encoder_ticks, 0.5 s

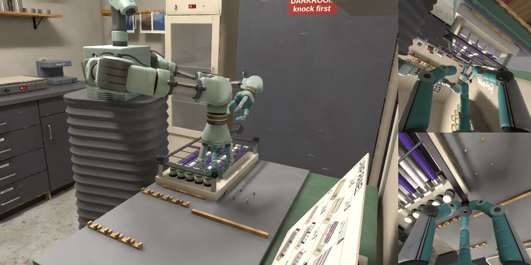R joints 100 55 -109 91 -113 95 -100, 518 -375 964, 0 -1 -100, 26 -97 1, 20, tips 0 -16 146, 15 9 146, -17 10 146. L joints 64 38 -60 76 -79 96 46, 513 91 1026, -26 -87 -42, 56 22 -80, 36, tips 0 26 147, 22 -13 147, -22 -13 147. Torso joints 399. Base. Camera 675 -1228 1359, -23 93 -30, 97 24 2
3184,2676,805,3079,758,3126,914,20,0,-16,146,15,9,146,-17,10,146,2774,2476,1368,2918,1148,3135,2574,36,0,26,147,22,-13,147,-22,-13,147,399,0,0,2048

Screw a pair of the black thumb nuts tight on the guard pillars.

3182,2677,805,3079,758,3123,914,5,0,-5,140,0,2,138,1,0,136,2901,2312,1235,2796,986,3194,3041,36,0,26,147,22,-12,147,-22,-12,147,400,0,0,2048
